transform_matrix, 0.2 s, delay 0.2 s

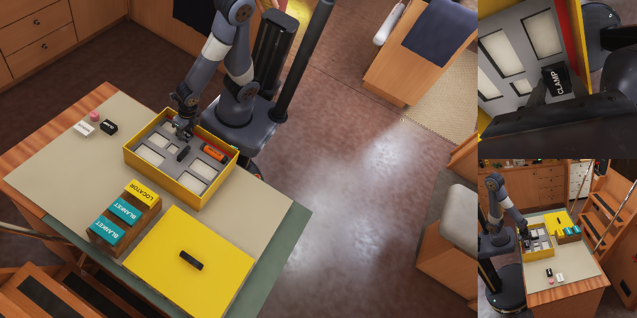R 266 -98 99, 0 0 -100, -100 1 0, 45. Base. Camera 985 354 1191, -56 -16 -81, -52 83 19
matrix: -0.006 -1.000 -0.002 0.266 -1.000 0.006 0.004 -0.098 -0.004 0.002 -1.000 0.099; gripper: 0.045
base: 0.000 0.000 0.000

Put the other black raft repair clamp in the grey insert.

matrix: -0.006 -1.000 -0.002 0.266 -1.000 0.006 0.004 -0.098 -0.004 0.002 -1.000 0.116
